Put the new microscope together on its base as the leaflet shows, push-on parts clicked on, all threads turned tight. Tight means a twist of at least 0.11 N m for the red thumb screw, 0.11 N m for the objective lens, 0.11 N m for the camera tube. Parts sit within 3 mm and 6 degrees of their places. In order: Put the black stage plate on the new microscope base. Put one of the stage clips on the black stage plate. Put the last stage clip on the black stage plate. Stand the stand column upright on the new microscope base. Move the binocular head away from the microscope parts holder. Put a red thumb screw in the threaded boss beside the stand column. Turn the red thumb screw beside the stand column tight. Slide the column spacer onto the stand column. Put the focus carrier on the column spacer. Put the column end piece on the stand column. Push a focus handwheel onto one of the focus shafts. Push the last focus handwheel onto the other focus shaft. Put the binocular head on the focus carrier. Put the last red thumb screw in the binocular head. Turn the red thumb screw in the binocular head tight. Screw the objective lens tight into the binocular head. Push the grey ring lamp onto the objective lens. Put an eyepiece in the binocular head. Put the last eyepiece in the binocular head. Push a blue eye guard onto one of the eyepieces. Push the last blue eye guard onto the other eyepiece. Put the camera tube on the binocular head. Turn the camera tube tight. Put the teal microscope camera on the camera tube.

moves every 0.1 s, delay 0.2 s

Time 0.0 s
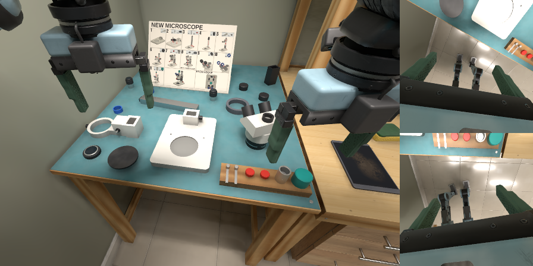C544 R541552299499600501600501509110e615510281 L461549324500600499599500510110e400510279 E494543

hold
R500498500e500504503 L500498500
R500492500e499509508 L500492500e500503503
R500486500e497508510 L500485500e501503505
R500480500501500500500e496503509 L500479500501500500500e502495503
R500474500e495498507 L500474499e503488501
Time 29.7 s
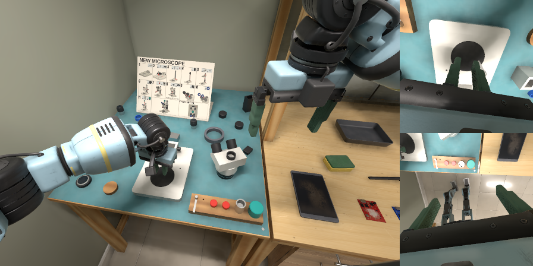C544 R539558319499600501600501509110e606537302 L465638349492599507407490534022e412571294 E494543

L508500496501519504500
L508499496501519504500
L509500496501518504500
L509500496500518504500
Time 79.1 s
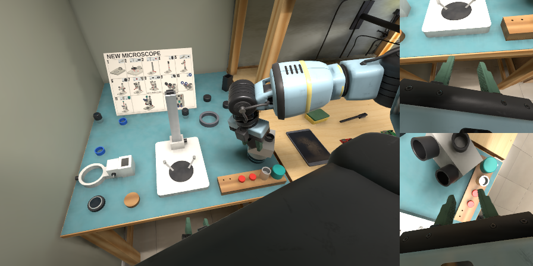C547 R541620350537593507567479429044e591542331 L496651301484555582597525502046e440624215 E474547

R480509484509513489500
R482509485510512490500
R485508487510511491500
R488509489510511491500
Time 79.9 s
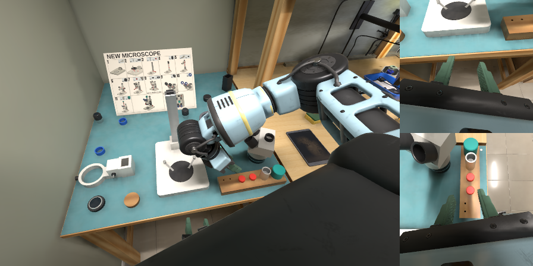C547 R527631338568572513530489405044e557551337 L496651300484555582597525502046e440624215 E474547

R499524494511507492500
R500521496508506494500
R500511498
R500504499
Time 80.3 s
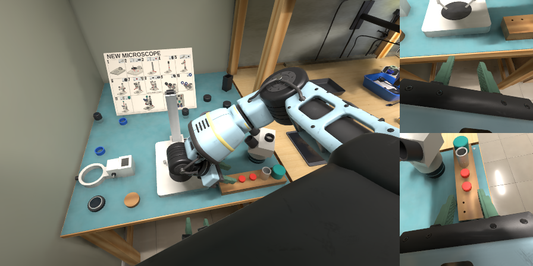C547 R526640336577562515519499402044e545559335 L496651301484555582597525502046e440624215 E474547

hold
R500500500500500500500
R501501501501500500492
R507506502
R515512504
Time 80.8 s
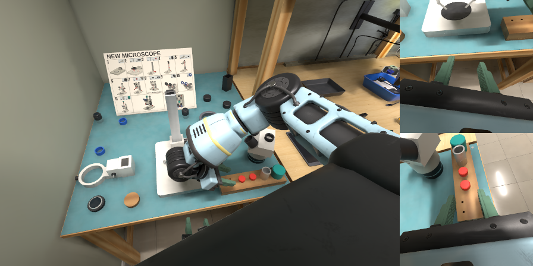C547 R526641335577562515519500402041e544560335 L496651301484555582597525502046e440624215 E474547

R519515505
R519515504
R517514503
R515511503
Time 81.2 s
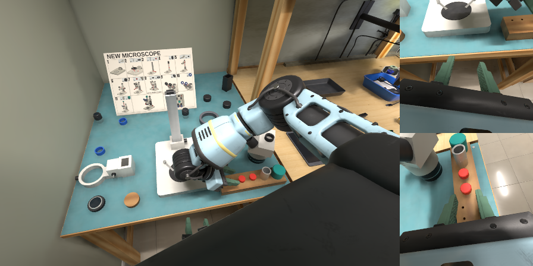C547 R533646337577562515519501402036e549562335 L496651301484555582597525502046e439624215 E474547

R509507502
hold
hold
hold
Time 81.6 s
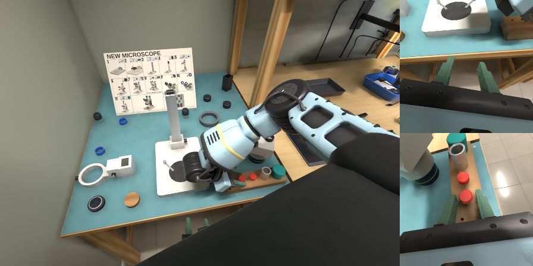C547 R538650338577562515519501402036e552564335 L496651301484555582597525502046e439624215 E474547

R500499500500499499480
hold
R499500500500500500500
hold
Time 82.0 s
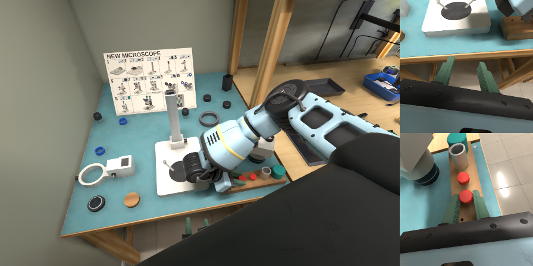C547 R538650338578561516520500402025e551564335 L496651301484555582597525502046e440624215 E474547

R500494500
R500484500
R497477504500499503500
R492475511500499506500
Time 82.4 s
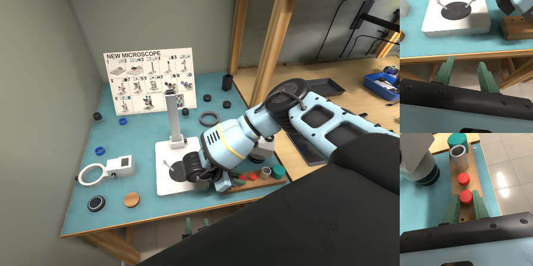C547 R538646338577561516519501402025e552562335 L496651301484555582597525502046e440624215 E474547

R486477518501498510500
R481482523501496515500
R479487524500496518500
R479491523500496518500
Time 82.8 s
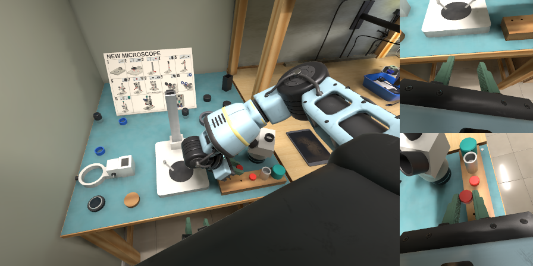C547 R532637345566572519523505403025e558552337 L496651301484555582597525502046e440624215 E474547

R479495521501496518500
R478497520501496518500
R479500518500496518500
R479502518500496518500
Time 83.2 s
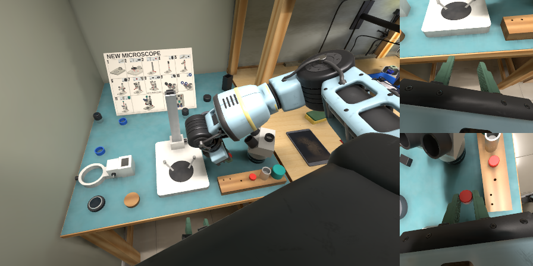C547 R522634356540589523527513405025e566548337 L496651301484555582597525502046e440624215 E474547

R480502519500496518500e515498498
R481502519500496518500
R483503520501497519500
R485504520501497518500
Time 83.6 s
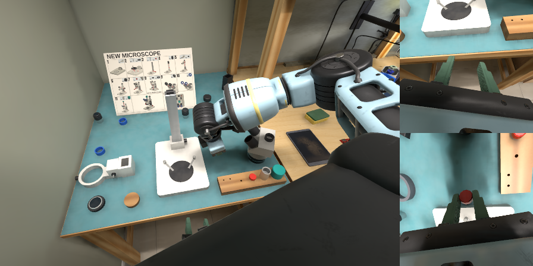C547 R514635363517595525528520406025e572548336 L496651301484555582597525502046e440624215 E474547

R488504522501496518500
R490504523502495518500
R491506523502496518500
R492506522502496518500
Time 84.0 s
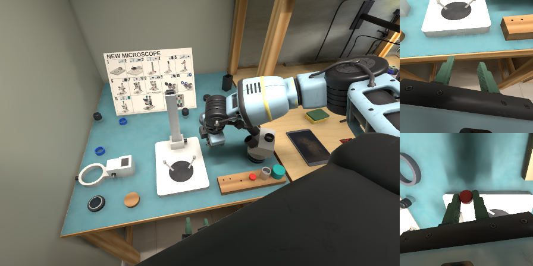C547 R508636372489596527527529408025e580551334 L496651301484555582597525502046e440624215 E474547

R493507520502495518500
R493509517502495517500
R492511513501496517500
R490511510501496517500
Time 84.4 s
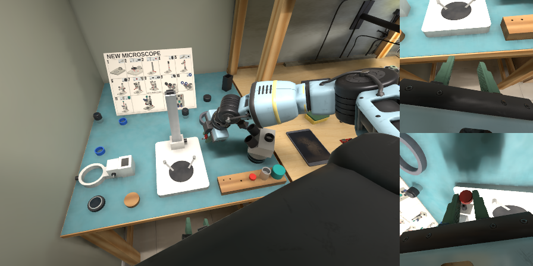C547 R505640381463588528524538411025e585556332 L496651301484555582597525502046e439624215 E474547

R489512508501495518500
R488513505501495518500
R487511503501497514500
R484507500501498509500
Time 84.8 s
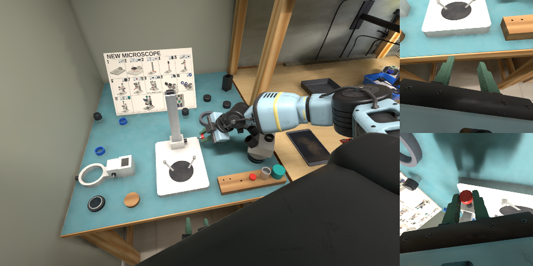C547 R500645385439575526519545413025e586566329 L496651301484555582597525502046e440624215 E474547

R485503498500499505500
R492501498
hold
hold
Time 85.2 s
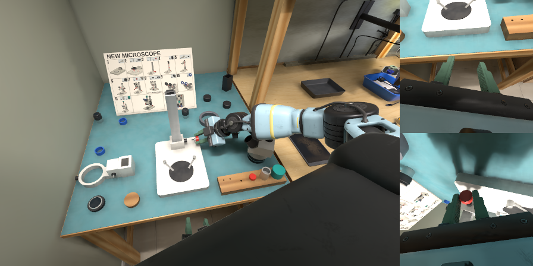C547 R495647385432569525516547413025e584572328 L496651301484555582597525502046e440624215 E474547

hold
R494500499
R488500499501499501500
R487500499
R490500499
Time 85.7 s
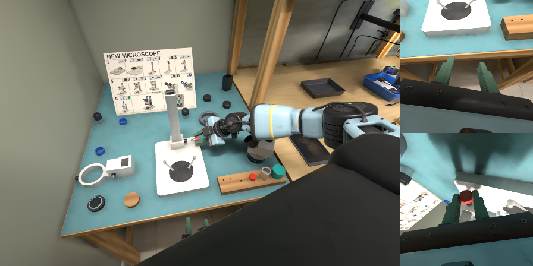C547 R493647385432569525517547414025e582572328 L496651301484555582597525502046e439624215 E474547

hold
R496499499
hold
hold
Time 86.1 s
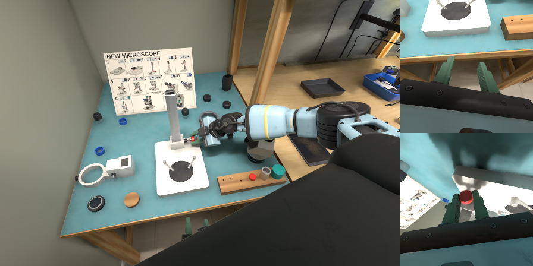C547 R491647384432569525517548414025e581572329 L496651301484555582597525502046e439624215 E474547

hold
hold
R497499499
R497499500
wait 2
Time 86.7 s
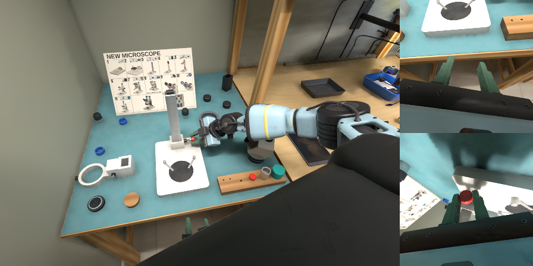C547 R491647384432569525517548414025e581572329 L496651301484555582597525502046e439624215 E474547

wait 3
R497498499
hold
hold
R497499499
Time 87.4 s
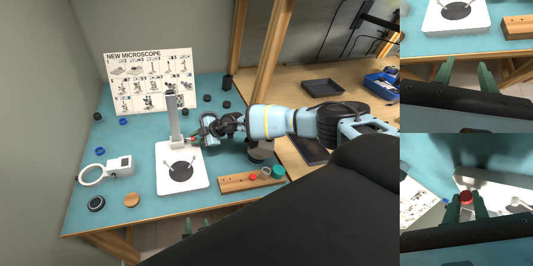C547 R491647385432569525517548414025e581572329 L496651301484555582597525502046e439624215 E474547

hold
R498500499
R499500499
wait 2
R501499499
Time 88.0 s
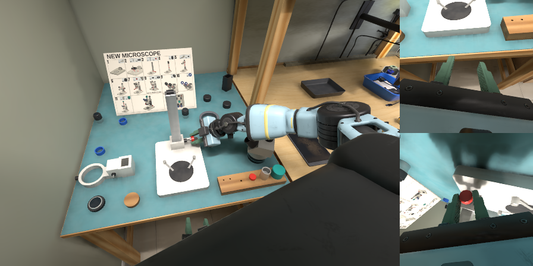C547 R491647385432569525517548414025e581572329 L496651301484555582597525502046e439624215 E474547

R502498499499500499500
R500499499
R496500499
R496500499
R496499499
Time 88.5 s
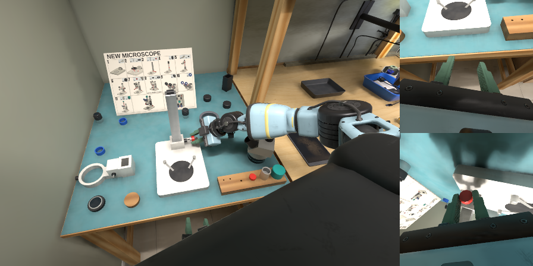C547 R491646384433570525517547413025e581571329 L496651301484555582597525502046e440624215 E474547

hold
hold
R497498500
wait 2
R497497500
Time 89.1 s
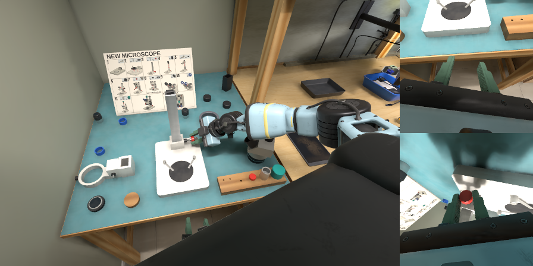C547 R491646384433570525517547413025e581571329 L496651301484555582597525502046e439624215 E474547

R497497501
hold
hold
R498499499
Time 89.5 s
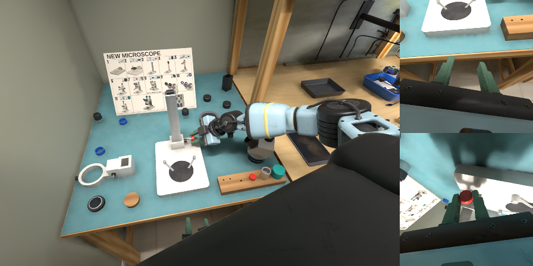C547 R491646385433570525517547413025e581571329 L496651301484555582597525502046e439624215 E474547

R499500499
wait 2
R501503500
R503505501
R500504501
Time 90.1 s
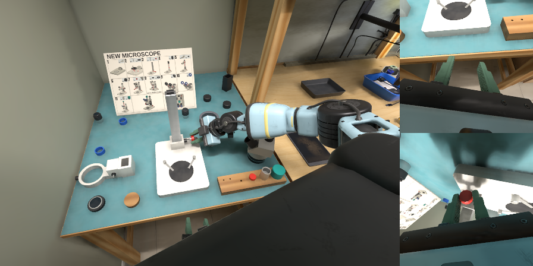C547 R491646385432569525517547414025e581572329 L496651301484555582597525502046e439624215 E474547

R495502499
R495500499
hold
hold
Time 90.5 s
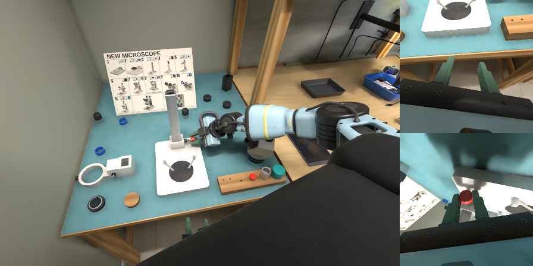C547 R490647385433570525517547414025e580572329 L496651301484555582597525502046e440624215 E474547

hold
R496500498
R493500498
hold
hold
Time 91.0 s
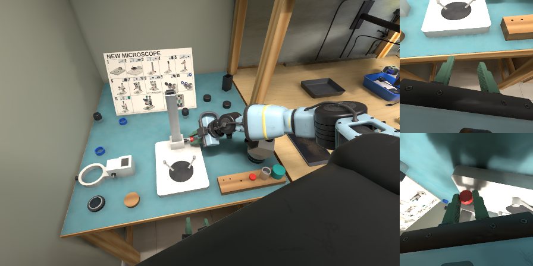C547 R489647384432569525517547414025e579572329 L496651301484555582597525502046e439624215 E474547

R498500499
R498501499499500500500
R498501500492500498500
R498501500485500497500
R498501500482500496500
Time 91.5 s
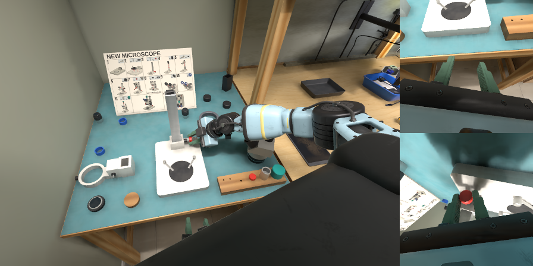C547 R488647385433571521517543411025e578573330 L496651301484555582597525502046e439624215 E474547

R498500500481500496500
R498500501481500496500
R498500501482500497500
R498500502483500497500
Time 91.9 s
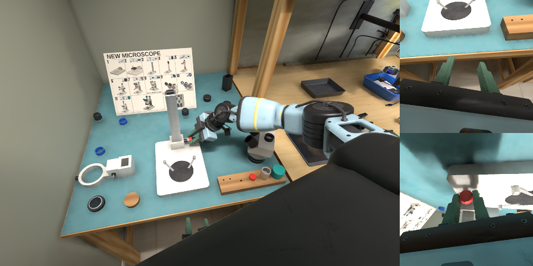C547 R489648384437578503519518403025e569574331 L496651301484555582597525502046e439624215 E474547

R498500502484500497500
R498500502489500498500
hold
hold
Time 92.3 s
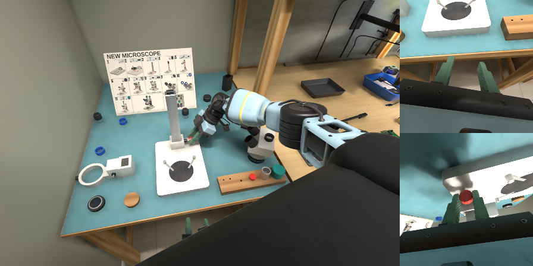C547 R489648384441578482519492402025e553575331 L496651301484555582597525502046e440624215 E474547

hold
R501500501
R504500501
R505500500500500500500
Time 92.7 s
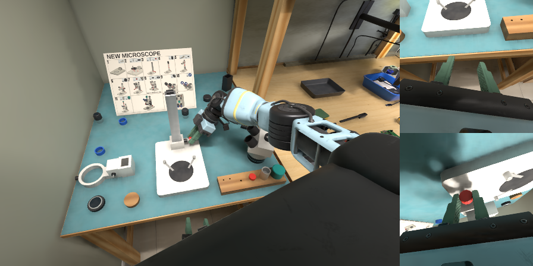C547 R489648384441578481519491402025e553575331 L496651301484555582597525502046e439624215 E474547

hold
hold
R504500501500500500510
R504500501500500500507
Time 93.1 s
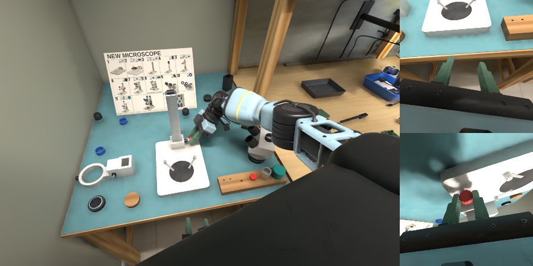C547 R489648384441578482519491402025e555575331 L496651301484555582597525502046e440624215 E474547

hold
R500500499
R501498500
R506490502
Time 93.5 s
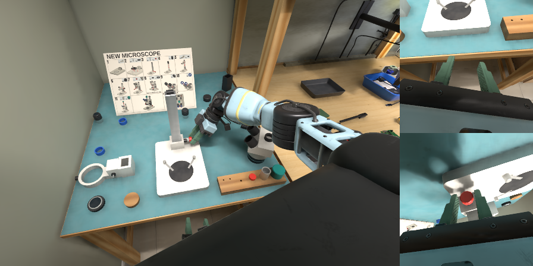C547 R490648384441578482518491402032e555575331 L496651301484555582597525502046e439624215 E474547

R512479504
R514473505502502502500
R512473504504504505500
R509478503506508509500
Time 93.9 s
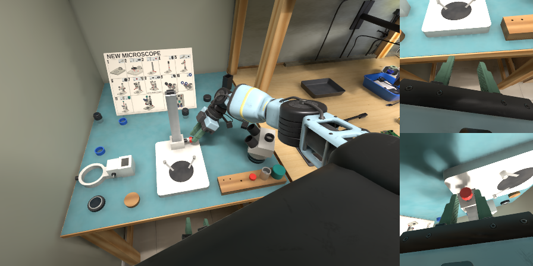C547 R493641385440578482518492402032e564571333 L496651301484555582597525502046e440624215 E474547

R505485502507511511500
R503492501507512512500
R501495502507512513500
R501498501506513512500
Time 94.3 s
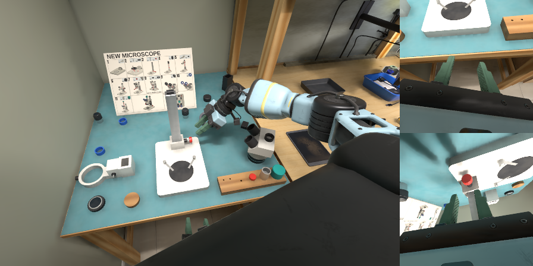C547 R496633386429570498506503400032e582570329 L496651301484555582597525502046e439624215 E474547

R500499501505515511500
R500499501503517509500
R501501501501517507500
R501501501500515505500
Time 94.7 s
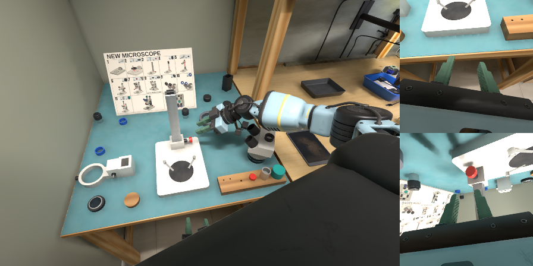C547 R497632387420557520483511402032e591573324 L496651301484555582597525502046e439624215 E474547

R500502500499513503500
R499501500499511502500
R498501499499510501500
R499501499499509501500
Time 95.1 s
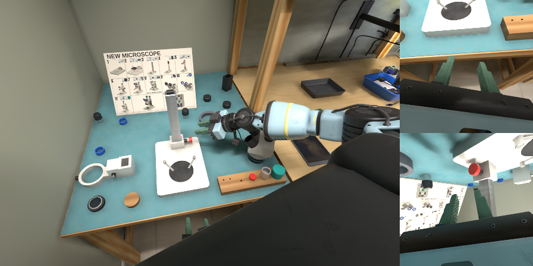C547 R497633387423552537462508408032e593568325 L496651301484555582597525502046e439624215 E474547

R501501501499509501500
R503503501498509500500e488480509
R502502500498510500500
R501503500498514499500e484485508
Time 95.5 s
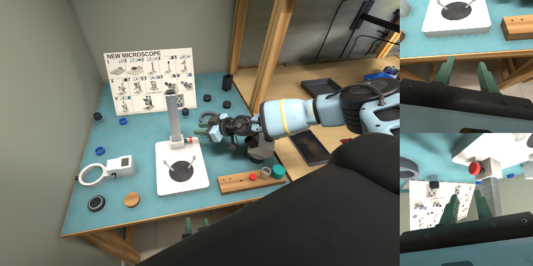C547 R497633387427550547449506414032e588556331 L496651301484555582597525502046e440624215 E474547

R500503499498518499500e484490507
R500504499498519499500e486498505
R501505499498519499500e490506502
R501503499499519499500e492513500
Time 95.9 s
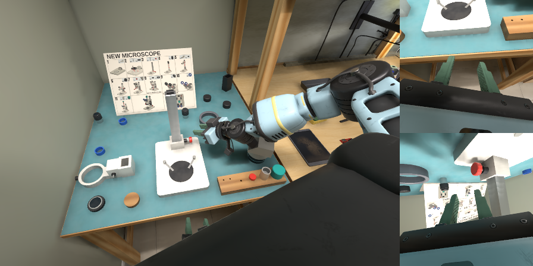C547 R497634387440552560431504428032e582552334 L496651300484555582597525502046e440624215 E474547

R502504499500520500500e492517499
R501504498502519501500
R501503499504519502500
R501502501505518503500
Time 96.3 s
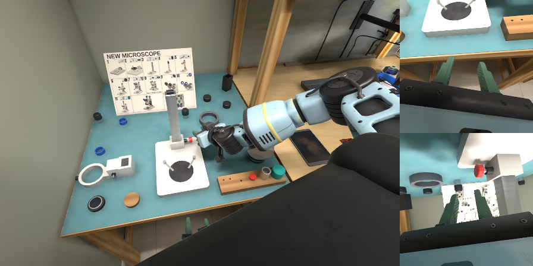C547 R498636386460553575413504451032e577559334 L496651301484555582597525502046e440624215 E474547

R502503501505516503500
R502502501505513504500
R501502501505510504500
hold
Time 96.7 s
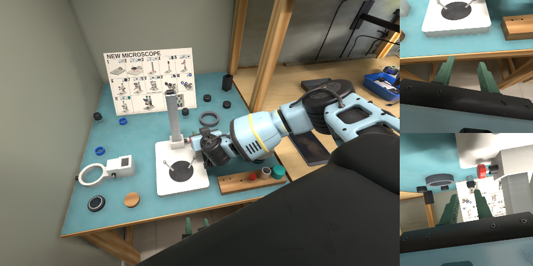C547 R498637386478546586403502474032e571565334 L496651301484555582597525502046e440624215 E474547

hold
hold
R500500500500500500500
R500500500500500500535
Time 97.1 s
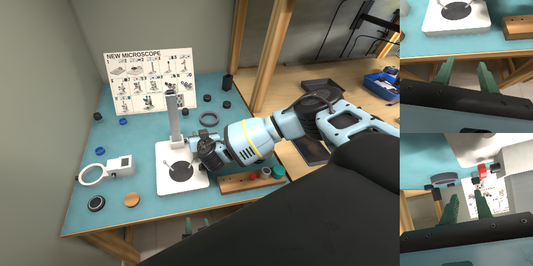C547 R499637387483542589402500481032e569567333 L496651301484555582597525502046e440624215 E474547

hold
hold
hold
hold
hold
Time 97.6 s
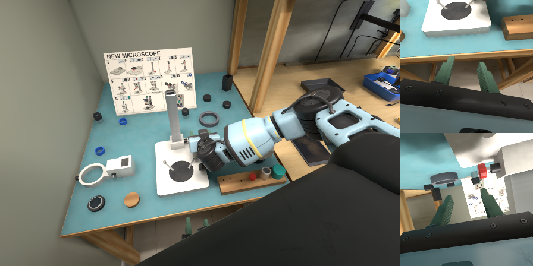C547 R499637387483542589402500481067e569567333 L496651301484555582597525502046e440624215 E474547

R500501502
R498505505501501500500
R496509508
R496509508
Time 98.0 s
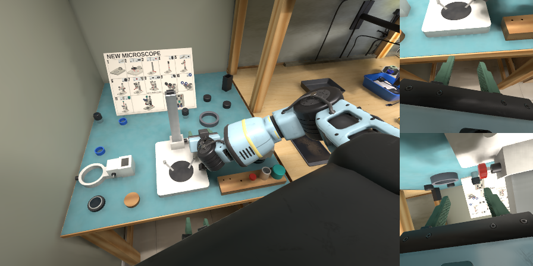C547 R498638388483542589402500481067e568568333 L496651301484555582597525502046e439624215 E474547

R498507506
R499508501501500500500
R500509501
R500509509
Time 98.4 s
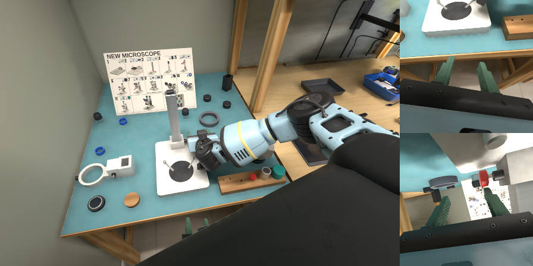C547 R497642390483541590402501482067e565571333 L496651301484555582597525502046e439624215 E474547

R500510517
R499512521
R500513522
R501513521
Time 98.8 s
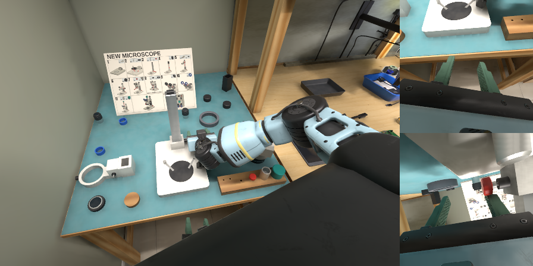C547 R496645397483540590402500481067e562573332 L496651301484555582597525502046e440624215 E474547

R502512518e487504499
R503508511e492502500
R503505504
R504503500500500499500
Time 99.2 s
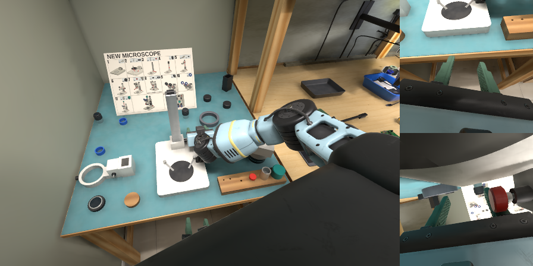C547 R496648404483541590402500482067e558574331 L496651300484555582597525502046e440624215 E474547

R503503500
R503501500
R502497502
R502492500
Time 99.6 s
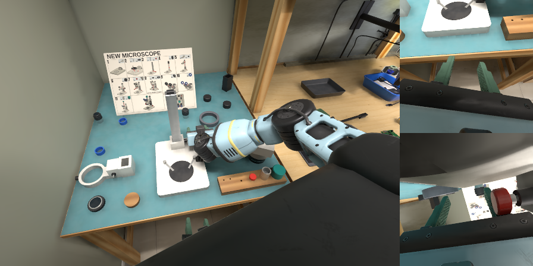C547 R496648404484541590402500482067e558574331 L496651300484555582597525502046e440624215 E474547

R501485487
R501483474
R502485469
R502491471
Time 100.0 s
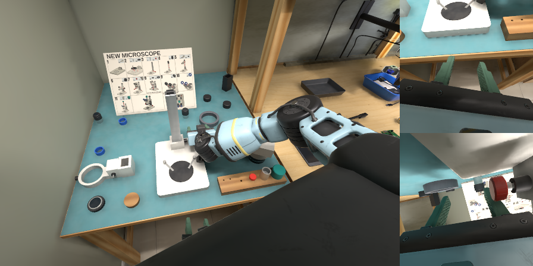C547 R497643398483541590402500482067e562571333 L496651301484555582597525502046e440624215 E474547

R501500482
R501508495
R499511508
R499511518
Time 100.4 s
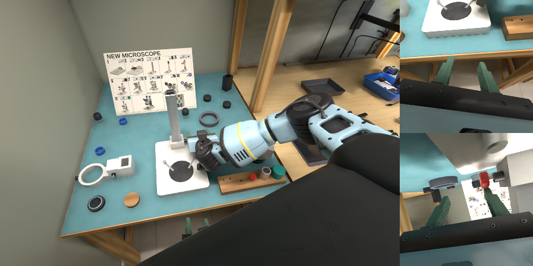C547 R497643391483541590402500482066e565571332 L496651301484555582597525502046e440624215 E474547

R499512521e488504499
R500513522e487504499
R501513522
R501510519
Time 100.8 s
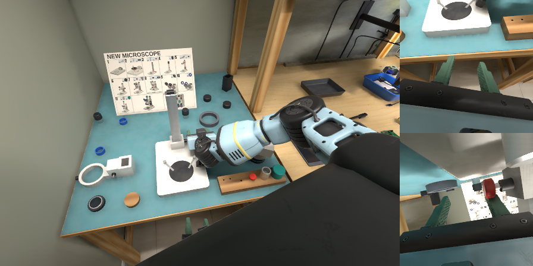C547 R496646399483541590402500482067e561573332 L496651301484555582597525502046e440624215 E474547

R502502513
R501494503
R501485488
R501483475
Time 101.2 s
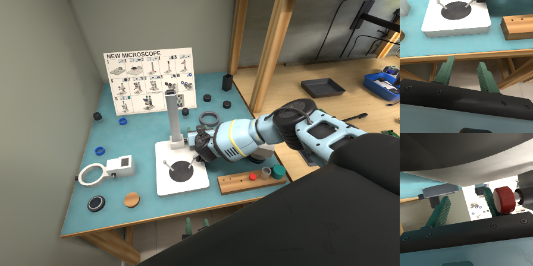C547 R497647404483541590402500482067e559573332 L496651300484555582597525502046e440624215 E474547

R502485469
R502492471
R501500481
R501507495
